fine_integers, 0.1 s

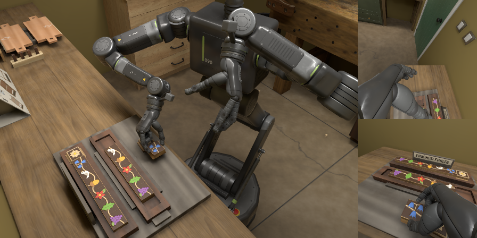R 399 -46 74, 13 49 -87, 97 -25 0, 29, tips 15 16 124, 15 75 125, 6 44 67, -10 40 60, -21 40 54. L 453 205 436, 68 -42 -60, -18 -89 42, 96, tips 15 12 123, 21 -106 124, 4 -106 125, -13 -107 122, -28 -104 102. Base. Camera 918 525 942, -55 -47 -69, -64 77 -2
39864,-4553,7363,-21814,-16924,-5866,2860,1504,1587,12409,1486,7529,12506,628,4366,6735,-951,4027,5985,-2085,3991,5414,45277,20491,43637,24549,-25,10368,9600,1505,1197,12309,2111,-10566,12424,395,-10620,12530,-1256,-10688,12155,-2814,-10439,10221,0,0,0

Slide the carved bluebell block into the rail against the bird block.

40992,-6991,9968,-21817,-16928,-5847,1370,1618,3405,12100,1685,5793,12130,628,4366,6435,-951,4127,5685,-2085,3991,5214,45292,20559,43662,24551,-32,10377,9600,1505,1197,12309,2111,-10566,12424,396,-10620,12530,-1256,-10688,12155,-2814,-10439,10221,0,1,-1
